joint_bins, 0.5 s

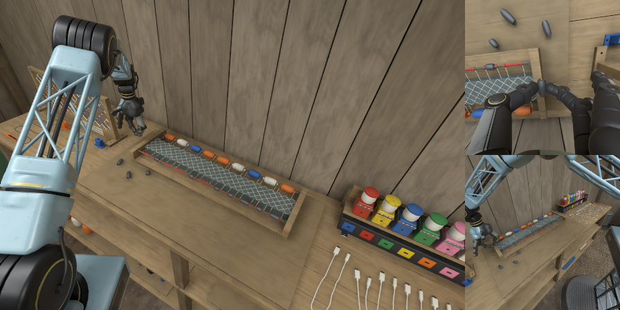R joints 0 57 13 71 -15 55 -36, 884 92 149, -2 -3 -100, 62 78 -3, 13, tips 0 -20 175, 30 99 175, 0 16 176, -30 99 175. Torso joints 604. Base. Camera -111 -324 878, 76 -4 -65, 1 -100 7

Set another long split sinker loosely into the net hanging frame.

140 122 142 145 111 120 67 0 128 128 128 128 128 128 128 128 128 128 128 128 128 128 128 128
